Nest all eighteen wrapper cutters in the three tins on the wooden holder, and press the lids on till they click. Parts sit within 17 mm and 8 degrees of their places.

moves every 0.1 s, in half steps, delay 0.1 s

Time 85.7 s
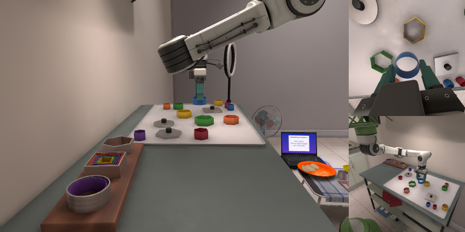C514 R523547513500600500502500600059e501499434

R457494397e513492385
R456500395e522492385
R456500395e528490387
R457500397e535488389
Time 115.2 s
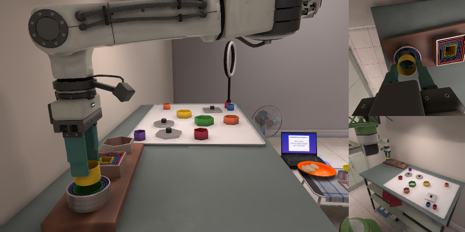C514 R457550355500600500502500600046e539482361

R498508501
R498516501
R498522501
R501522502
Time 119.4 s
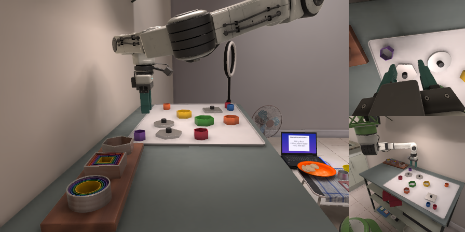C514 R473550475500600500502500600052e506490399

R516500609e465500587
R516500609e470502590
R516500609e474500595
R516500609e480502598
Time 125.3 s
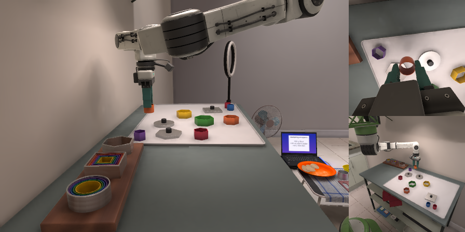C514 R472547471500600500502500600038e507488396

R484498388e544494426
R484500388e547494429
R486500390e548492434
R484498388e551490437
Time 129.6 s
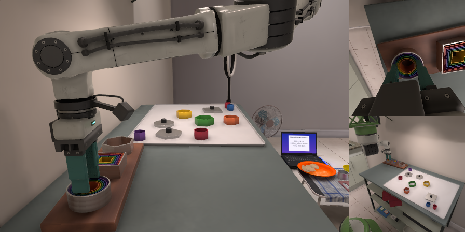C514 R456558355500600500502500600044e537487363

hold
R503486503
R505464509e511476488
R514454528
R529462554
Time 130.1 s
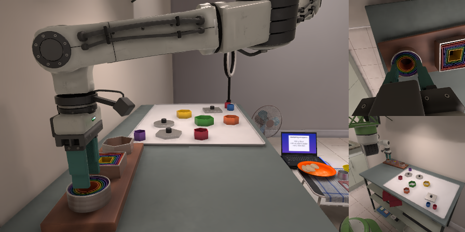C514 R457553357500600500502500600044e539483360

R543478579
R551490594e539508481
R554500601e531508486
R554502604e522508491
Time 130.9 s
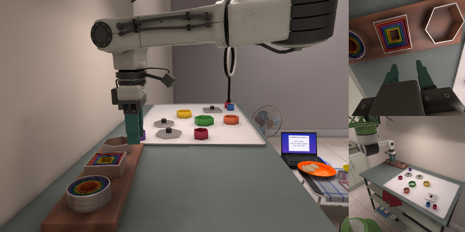C514 R477549396500600500502500600044e549487356

R553500603
R553500603
R553500603
R553500603
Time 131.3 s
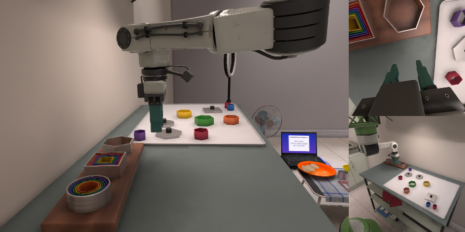C514 R489550418500600500502500600044e545490359

R554500601e460518530
R554500601e452518537
R554500601e446522545
R553502603e441526554
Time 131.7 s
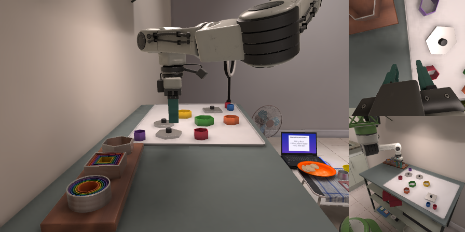C514 R500550439500600500502500600044e535495367

R553500603
R553500603
R554500601e430510581
R554500601e423492589
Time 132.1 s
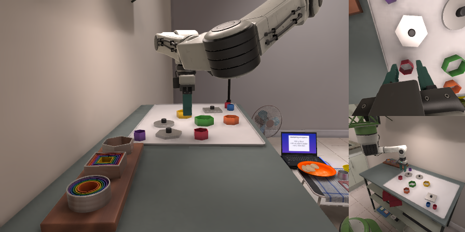C514 R512550461500600500502500600044e521499382

R553500600e430502599
R553500603e439514609
R553500603e440496617
R553500603e448492623
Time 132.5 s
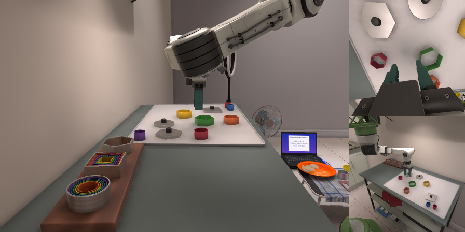C514 R523550483500600500502500600044e507499406

R553500600e465506627
R554500601e481518626
R553500603e490516628
R553500603e499512626
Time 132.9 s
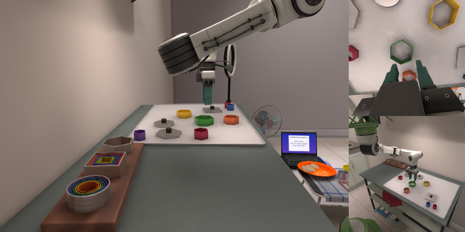C514 R534550505500600500502500600044e502501433

R553500603e508508624
R553500600e515504620
R553500600e522500616
R553500600e528494614
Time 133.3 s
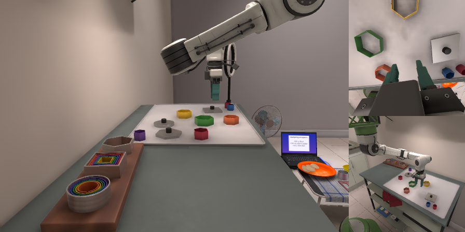C514 R546550526500600500502500600044e504502459

R553500603
R553500603
R553500603
R552504601e552484598
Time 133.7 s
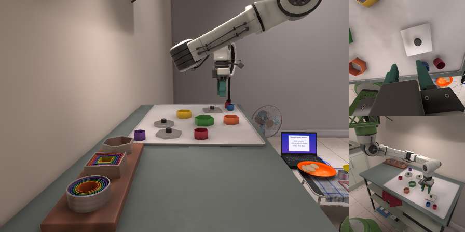C514 R557550548500600499502501600044e514501483

R547514592
R538530576
R525542553
R511544528
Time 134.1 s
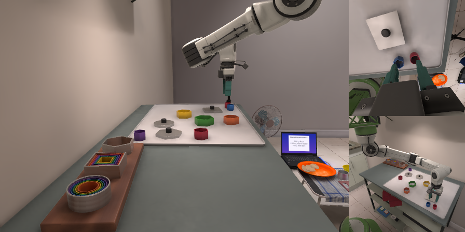C514 R567555566500600499502501600044e524500497

R501532510
hold
R500502500
hold
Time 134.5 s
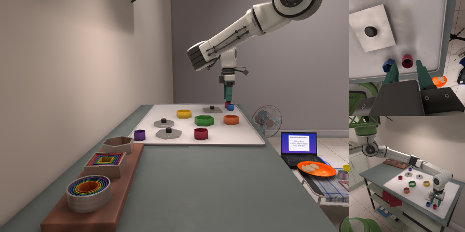C514 R568560569500600500502500600044e526502497

hold
R498514501
R498526501
R500526500
R500516500e501500502
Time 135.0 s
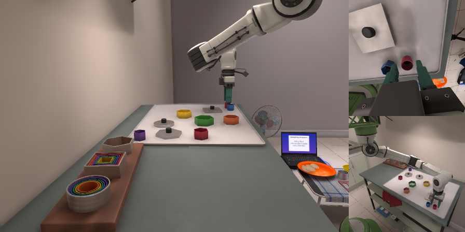C514 R568564569500600500502500600044e526504497

R500508500
hold
R500500500
hold
R500500500500500500482
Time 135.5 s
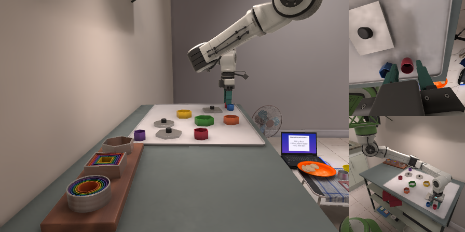C514 R568566569500600500502500600044e526504497

hold
hold
hold
hold
hold
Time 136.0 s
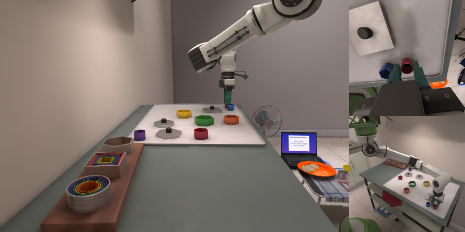C514 R568566569500600500502500600031e526504497

R500494500
R500474500500500500494
R499448498
R495428488
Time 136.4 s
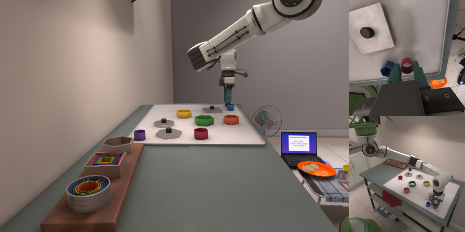C514 R567560569500600500502500600030e525502497

R489422475
R472438447e457478463
R458460419e445488437
R451482405
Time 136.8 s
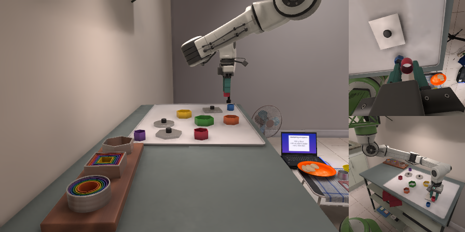C514 R562547558500600501502499600030e516498489

R450494400
R450500400e449496406
R448500399e448478402
R448502399e456484395
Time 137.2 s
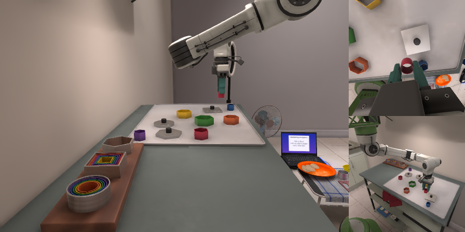C514 R551546537500600501502499600030e505497469

R448502399e467496390
R448500399e476500385
R448500399e485498383
R450500400e492494379
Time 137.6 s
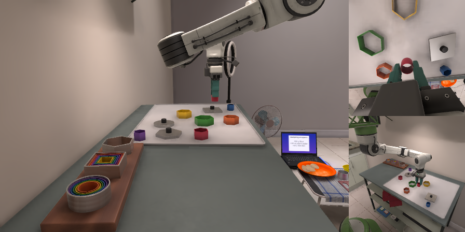C514 R540547516500600501502499600030e500497444

R450500400e501488380
R450500400
R448500402
R448498402
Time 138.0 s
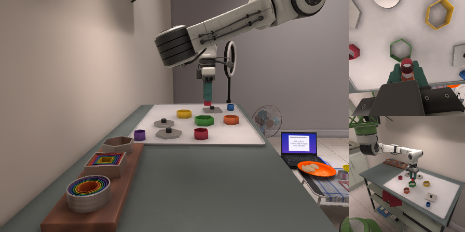C514 R529547495500600501502499600030e501495417

R448498402e535476379
R450500400e543472382
R450500400e551472386
R448500402e558474393
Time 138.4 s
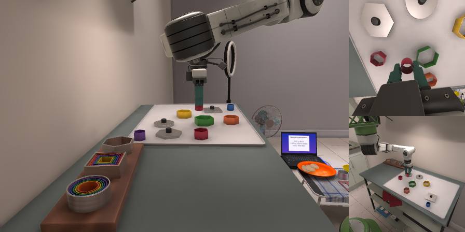C514 R518547474500600500502500600030e511489391

R448498402e563474402
R448498402e567474412
R450500400e567474422
R450500400e571490432
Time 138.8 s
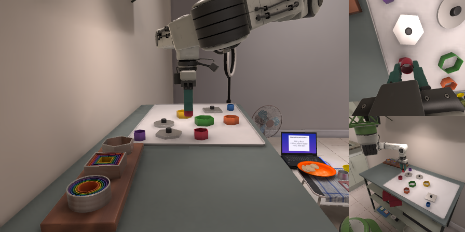C514 R507547452500600500502500600030e525484372

R448500402
R448498402
R448498402
R450500403
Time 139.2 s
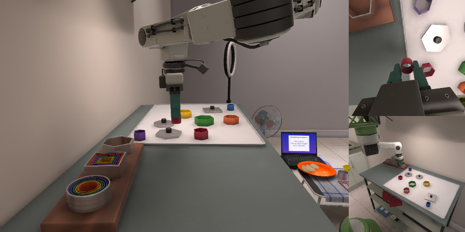C514 R496547431500600500502500600030e538482361

R450500403e543480470
R450500400
R450498400
R448500402
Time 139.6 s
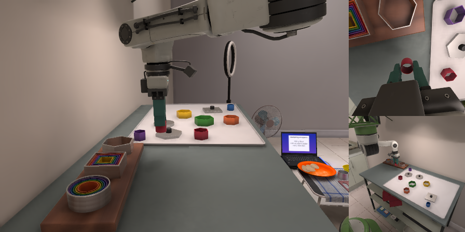C514 R485547410501600500502500600030e546479356

R448500402e518492490
R448500402e510490494
R448498402e503492497
R448498402e496494501
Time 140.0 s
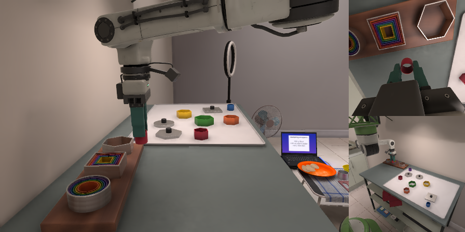C514 R474547389500600500502500600030e548478355

R450500400498500501500e490492504
R450500400
R450500403
R454504415
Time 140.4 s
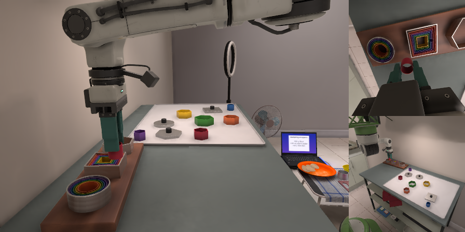C514 R463547368500600500502500600030e544477356

R461508425
R471516449
R482520471
R492514488
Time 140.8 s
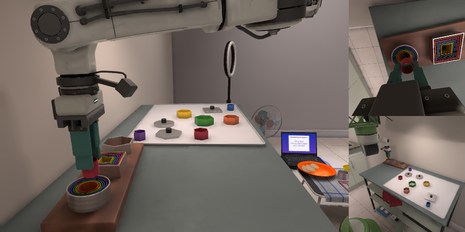C514 R457550356500600500502500600030e539479360

R497504497
hold
hold
R498508501
R497516503e495502504
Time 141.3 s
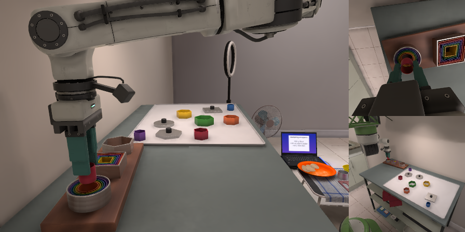C514 R456551355500600500502500600030e538480360

R498520501
R500518500
R500520500
R500520500
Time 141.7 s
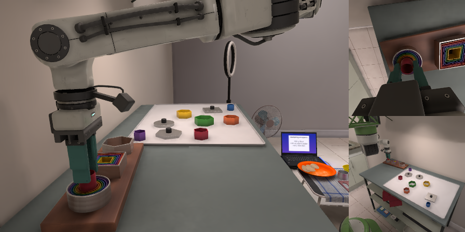C514 R456555355500600500502500600030e537482361

R500518500
R501514502
hold
R500500500
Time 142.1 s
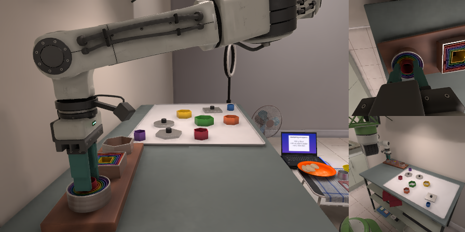C514 R456558356500600500502500600030e537483362

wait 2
R500500500500500500540
R500500500500500500540
R500500500500500500540
R500498500500500500540
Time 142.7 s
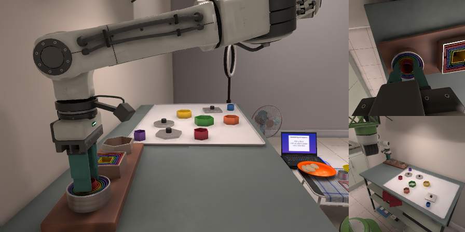C514 R456558355500600500502500600037e537483362

R501498502500500500540
R501498502500500500532
R500500500
hold
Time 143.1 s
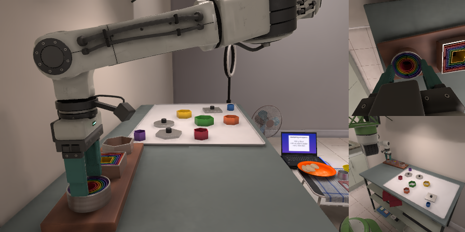C514 R456558356500600500502500600073e537483362

hold
hold
R501494502
R504476505
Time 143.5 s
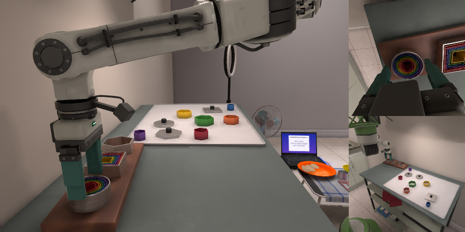C514 R456558356500600500502500600083e537483362

R508456515
R520456538500502500500e523474480
R533470564e531480478
R544484584500504500500e532492479
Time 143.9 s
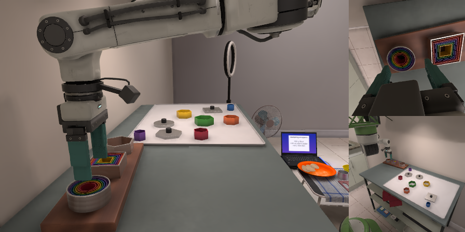C514 R460550363500600499503501600083e542479358

R548494594502506499500e531498484
R550500597502506499500e526502488
R552502598502506499500e517504493
R550502600502506499500e510506496
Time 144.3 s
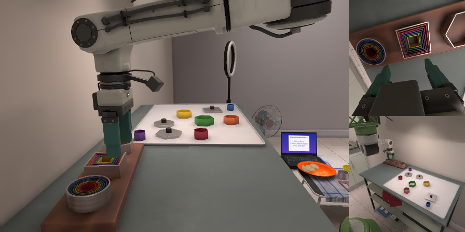C514 R471550383500600500508501600083e547479355

R549500598e504506499
R550500597500504500500e498506501
R550500597500506500500e491506505
R549500598502506499500e482508510
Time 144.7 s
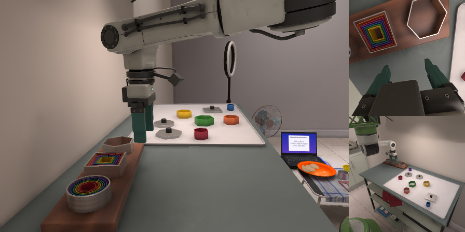C514 R481550404499600499511501599083e547480355

R549500598502506499500e478512514
R549500598502506499500e471512518
R550500597500506500500e463514525
R550500597500506500500e457516530
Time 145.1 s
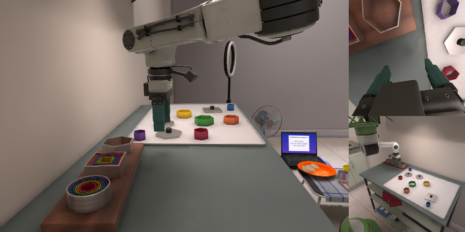C514 R492550425500600500515501599083e541482359

R549500598502506499500e452516534
R548500597502506499500e446518542
R549500598500506500500e442520549
R550500597500506500500e440522556
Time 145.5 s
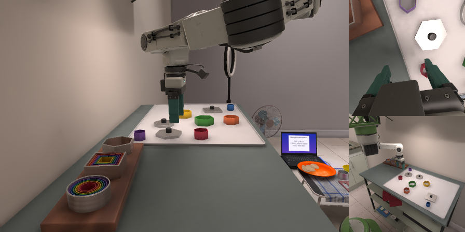C514 R502550446500600500520500598083e530486368

R550500597500506500500e436522567
R549500595500506500500e437524574
R548500597502506499500e439526583
R549500598502504499500e440526593
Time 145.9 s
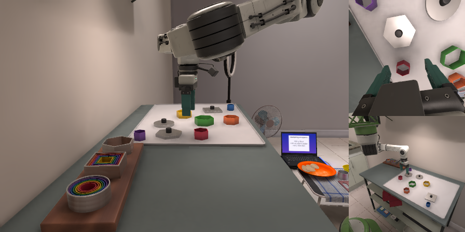C514 R513550466500600500524500597083e516491384

R550500597500504500500e444526600
R549502595500506500500e451524607
R548510594500506500500e459526605
R540526579500506500500e474530592
